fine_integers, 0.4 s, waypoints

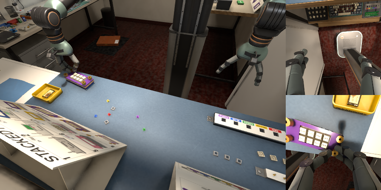R 364 -468 47, 1 0 -100, 22 -97 0, 6, tips 0 -11 145, 12 11 146, -12 13 146. L 173 263 62, -1 -1 -100, -13 -99 1, 126, tips 0 75 145, 12 -74 147, -12 -74 147. Base. Camera 749 74 471, -61 -27 -75, -37 93 -3
36372,-46829,4672,31213,3513,93,595,0,-1135,14498,1151,1078,14593,-1152,1262,14628,17323,26263,6220,31281,-2059,-115,12610,0,7514,14544,1152,-7408,14653,-1151,-7408,14653,0,0,0

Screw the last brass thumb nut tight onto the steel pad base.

36582,-46895,4661,29772,-10186,44,0,0,-229,14099,1152,469,14290,-1151,458,14326,17281,26247,6236,31273,-2059,-107,12610,0,7516,14543,1151,-7410,14652,-1151,-7410,14652,-4,9,-2
